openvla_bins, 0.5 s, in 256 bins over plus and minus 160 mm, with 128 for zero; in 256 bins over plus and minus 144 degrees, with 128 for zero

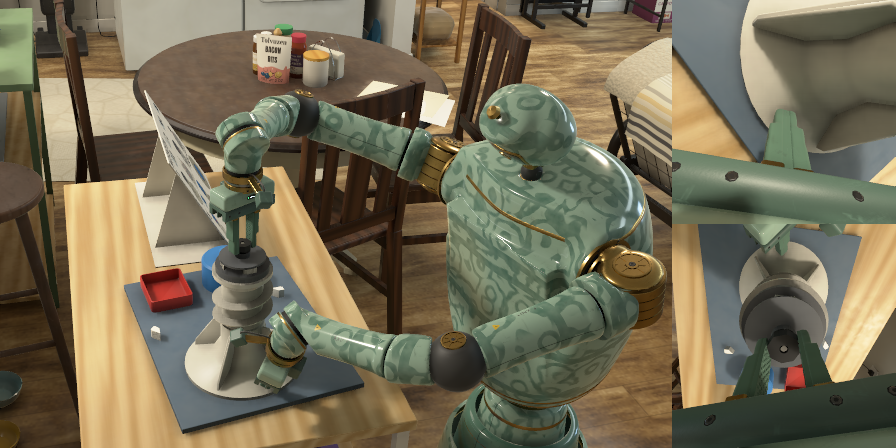R -169 35 1578, -6 86 51, -72 31 -62, 29. L -128 294 1634, -28 57 77, 32 -70 63, 0. Base. Camera 1126, 5 -86 -51

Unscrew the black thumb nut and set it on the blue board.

128 128 128 131 80 100 44 128 128 128 128 128 128 0 128 128 128
